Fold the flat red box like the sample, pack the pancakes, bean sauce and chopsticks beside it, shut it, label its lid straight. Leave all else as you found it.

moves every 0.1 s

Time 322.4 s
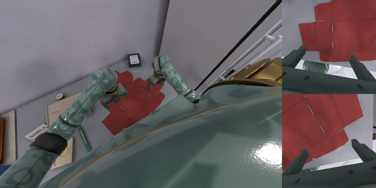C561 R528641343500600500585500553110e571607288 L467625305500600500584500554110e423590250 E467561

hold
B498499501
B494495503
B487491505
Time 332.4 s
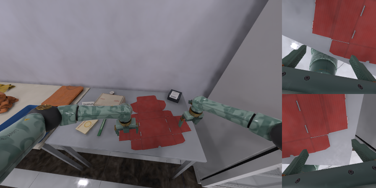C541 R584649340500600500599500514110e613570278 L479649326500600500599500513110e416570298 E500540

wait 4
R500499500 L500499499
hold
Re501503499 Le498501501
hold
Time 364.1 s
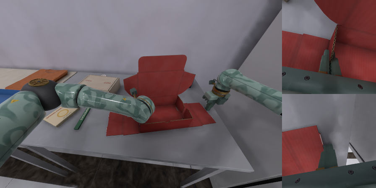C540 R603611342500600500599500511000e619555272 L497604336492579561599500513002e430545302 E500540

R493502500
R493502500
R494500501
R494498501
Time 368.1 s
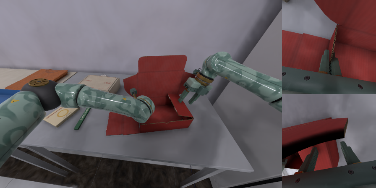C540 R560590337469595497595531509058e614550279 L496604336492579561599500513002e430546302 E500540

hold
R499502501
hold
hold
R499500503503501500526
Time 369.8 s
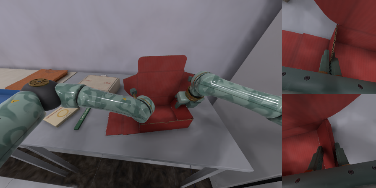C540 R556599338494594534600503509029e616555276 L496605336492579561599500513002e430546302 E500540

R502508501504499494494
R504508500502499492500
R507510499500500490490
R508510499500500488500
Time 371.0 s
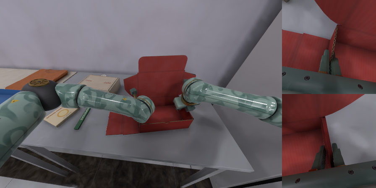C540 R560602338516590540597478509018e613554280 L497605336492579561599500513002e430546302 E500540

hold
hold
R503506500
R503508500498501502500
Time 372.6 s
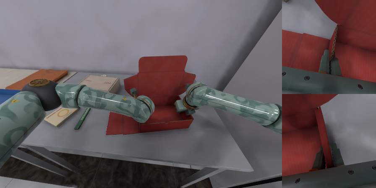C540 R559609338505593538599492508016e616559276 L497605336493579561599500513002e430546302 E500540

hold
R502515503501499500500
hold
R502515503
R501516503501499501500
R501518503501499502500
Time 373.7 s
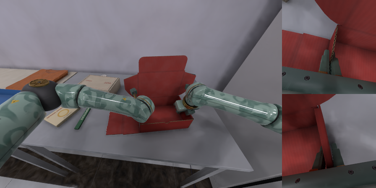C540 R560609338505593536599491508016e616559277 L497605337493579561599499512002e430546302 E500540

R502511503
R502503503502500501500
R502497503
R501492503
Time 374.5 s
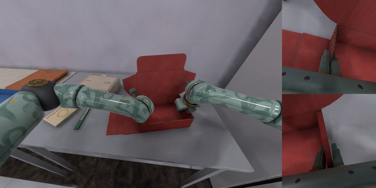C541 R560604337511592539599485508016e615556277 L497604336495579561599497512002e429546301 E500540

R501500501500500499500
hold
hold
R500500501500500500500 L500500501500500500500
hold
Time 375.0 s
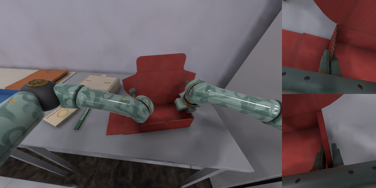C541 R560604337511592539599485508016e615556277 L497604336494579561599497513002e429546301 E500540

hold
hold
hold
R502499499500500494500 L500501499
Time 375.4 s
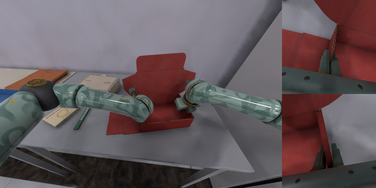C541 R560604337510592539599486508015e615556277 L497604336495579561599497513002e429546301 E500540

R504497498500500490500
R503497499501500491500
R502500500500501496500
R500503500500501502500
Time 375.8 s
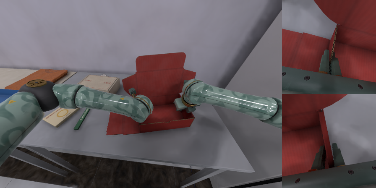C541 R560603337517590539597478509019e613555279 L497604336496579561599496512002e428546301 E500540

R499505499499500505500
R499506499499500505500
R499507500499500504500
R500509500
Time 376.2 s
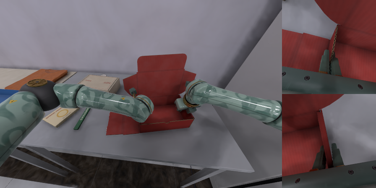C541 R560605337509592538599486509015e615557276 L497604336495579561599497512002e429546301 E500540

R500511499
R500512499
R500513499
R500513499499500501500
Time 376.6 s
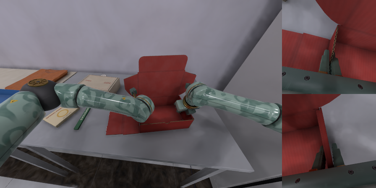C541 R560608337508592538599488509017e615558276 L497604336493579561599499512002e429546301 E500540

R500514499499500502500
R500516499500500502500
R500517500
R500516500
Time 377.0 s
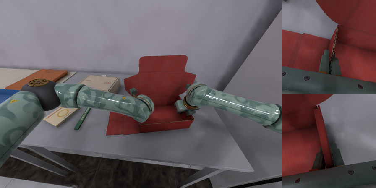C541 R560609337505593537599492508017e616559275 L497605336494579560599499512002e430546301 E500540

hold
hold
R498509500501499504484 L501501501501500499522
R496505500501499508500 L501498500
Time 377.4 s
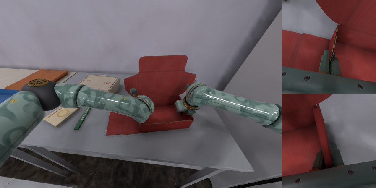C541 R560609337503594535600494507013e616559275 L497604336493579561599499512007e430546301 E500540

R496504501503499506500 L502485491
L501469481500500499500
L498462476498500499500
R499505501503500500500 L492464478494500499486
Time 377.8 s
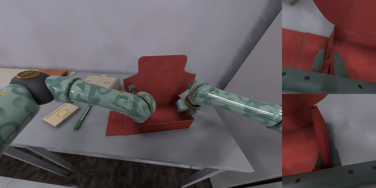C541 R559609336498594535600499508009e617559274 L497594329495580560599497512024e428538301 E500540

L474476486483500499500
L457487495474501499477
L447494500470502498500
L445498500471502498500
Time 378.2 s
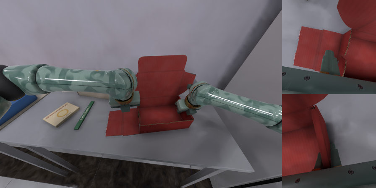C541 R559609336498594534600499509009e617559274 L484587325497592538599499511000e412533296 E500540

L445505500477501498500e458512481
L446512501483500499500
L449520501487500499500
L457524501490500499500
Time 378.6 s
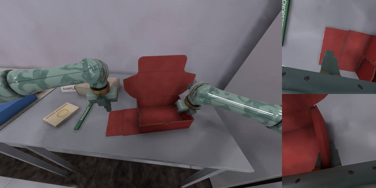C541 R559609336498594535600499509009e617559274 L459592326500600506600499510000e395539288 E500540

L472532500494500500500
L487535500
L496524500
hold
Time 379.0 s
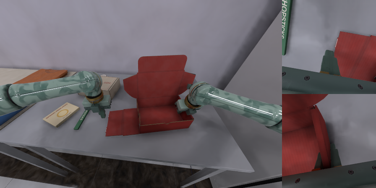C541 R559609336498594534600499509009e617559273 L451604326500600501600500510000e391546285 E500540

hold
hold
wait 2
L501505500
L502509499500499500500
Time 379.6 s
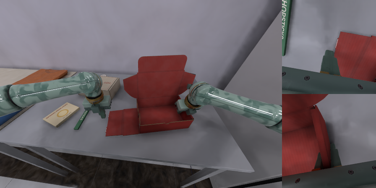C541 R559609336498594534600499509009e617559274 L451605326500600501600500510000e391546285 E500540

L502511499
L502510499500499500500
L502511499
L502510499499499500500
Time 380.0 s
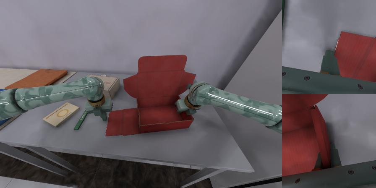C541 R559609336498594534600499509009e617559274 L452610325500600501599500511000e392549285 E500540

L504506500
L506502500
L507502500
L507501501
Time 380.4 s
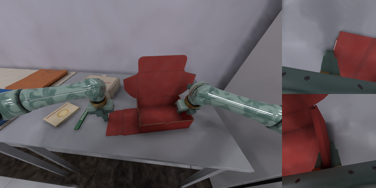C541 R559609336498594534600499509009e617559274 L453611325500600500599500512000e393550286 E500540

L506500501500500499500
L506498500
L506494500
L506491500
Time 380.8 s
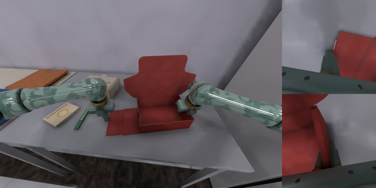C541 R559609336498594534600499509009e617559273 L454610325499600500599501512000e394549287 E500540

L506488500501500496500
L507487500501500492500
L509485500501500489500
L511483500501500486500
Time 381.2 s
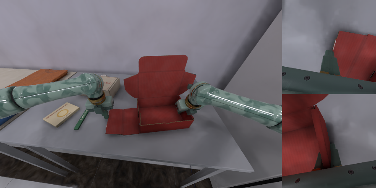C541 R559609336498594535600499508009e617559273 L455605326507600502599493512000e391548285 E500540

L514483501502500483500
L517484501502500480500
L523486502502500479500
L527489502502500481500
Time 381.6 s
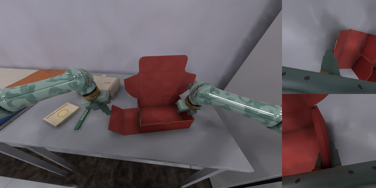C541 R560609337498594535600499508009e617559273 L460598326529596504595471511000e386550280 E500540

L530495503501500488500
L528499504
L520506503
L512516501
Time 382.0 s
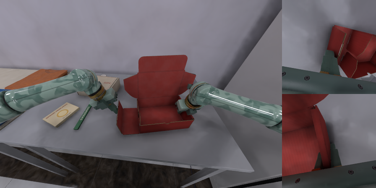C541 R559609336498594535600499509009e617559274 L471597327542591506590458511000e389553283 E500540

L505524500
L502527500
L502525501
L503520501
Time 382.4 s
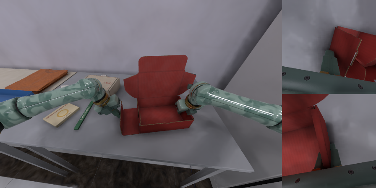C541 R559609336498594535600499509009e617559273 L473606328542591506590458511000e391558283 E500540

L503509500
L503499500
L505492501
L507486501
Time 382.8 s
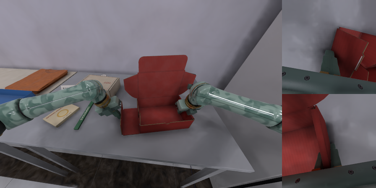C541 R559609336498594535600499509009e617559273 L473607328541591506590458511000e391558283 E500540

L509482501
L512480501
L516479502
L519479502
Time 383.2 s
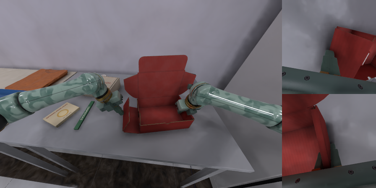C541 R559609336498594535600499509009e617559273 L477599328541591506590458511000e393554286 E500540

L522480502500501501500
L524482503500501504500
L527486503499500506500
L527490503499500506510
